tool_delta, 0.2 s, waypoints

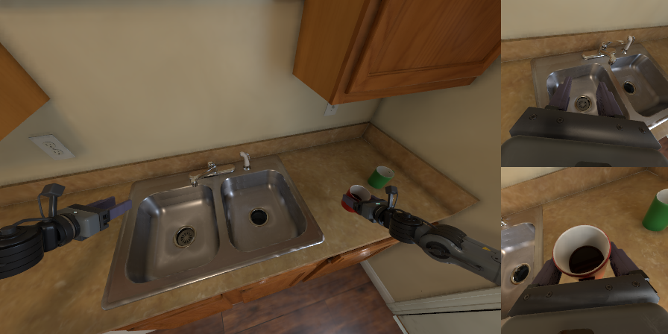R 437 592 381, -8 53 84, 99 0 10, 81. L -395 441 262, 16 57 80, 98 0 -19, 47. Base. Head -11 47. Camera 1632, 0 73 68, 100 0 0

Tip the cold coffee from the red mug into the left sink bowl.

R505443504506500496490 L500500500 B500500500 E500500
